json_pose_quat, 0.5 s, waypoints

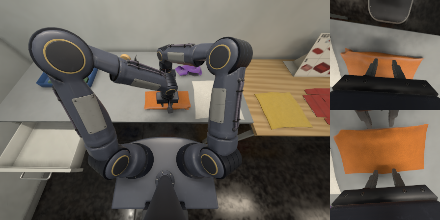R 493 -6 911, -14 -1 -99, -4 100 0, 40. L 364 -12 911, 13 1 -99, -4 100 0, 40. Base. Head 0 63. Camera 36 0 1488, 45 0 -89, 0 -100 0
{"right": {"position": [0.493, -0.006, 0.911], "rotation": [0.069, 0.019, -0.997, 0.002], "gripper": 0.040}, "left": {"position": [0.364, -0.012, 0.911], "rotation": [0.067, -0.019, 0.998, 0.003], "gripper": 0.040}, "base": [0.000, 0.000, 0.000], "head": [-0.002, 1.100]}

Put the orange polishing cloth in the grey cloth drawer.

{"right": {"position": [0.487, -0.009, 0.864], "rotation": [0.070, 0.028, -0.997, 0.002]}, "left": {"position": [0.369, -0.016, 0.865], "rotation": [0.067, -0.024, 0.997, 0.003]}, "base": [0.000, 0.000, -0.001]}
